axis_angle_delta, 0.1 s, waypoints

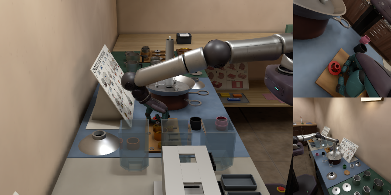R 605 -7 4, 0 0 -100, -100 -10 0, 5, tips 17 31 107, 18 59 108, 7 44 74, -10 40 66, -21 39 59. Base. Camera 658 1208 642, 0 -92 -39, -100 1 -1

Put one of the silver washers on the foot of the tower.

position: 0.0 -0.1 0.0; rotation: -0.31 0.58 0.75 0.4; gripper: 0.0; thumb: 0.1 0.3 -0.2; index: 0.1 -0.3 -0.2; middle: 0.0 0.0 -0.3; ring: 0.0 0.0 -0.3; little: 0.0 0.0 -0.2
base: 0.1 0.1 0.0
